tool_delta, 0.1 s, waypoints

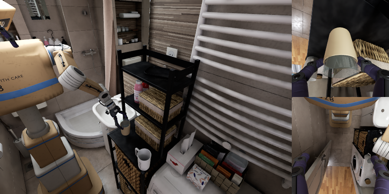R -512 117 453, 0 100 0, 73 0 68, 126, tips 0 -74 146, 0 74 147. L -129 683 694, 53 83 -18, 33 0 94, 65, tips 0 41 146, 0 -40 147. Camera 1710, 2 55 84, 100 -3 0

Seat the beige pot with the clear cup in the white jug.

R500500500500500500500 L472486502498499497486t500489499i500517498
